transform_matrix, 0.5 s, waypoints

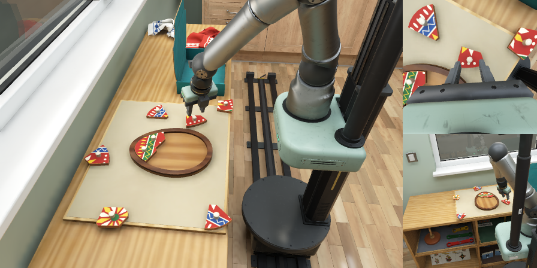R 426 40 73, 15 -26 -95, -87 -50 0, 40. Base. Camera 334 895 739, 6 -74 -67, -100 -9 0
matrix: 0.477 -0.865 0.153 0.426 -0.824 -0.501 -0.265 0.040 0.306 0.000 -0.952 0.073; gripper: 0.040
base: 0.000 0.000 0.000

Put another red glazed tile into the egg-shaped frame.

matrix: 0.479 -0.864 0.155 0.431 -0.822 -0.504 -0.265 0.031 0.307 -0.001 -0.952 0.039
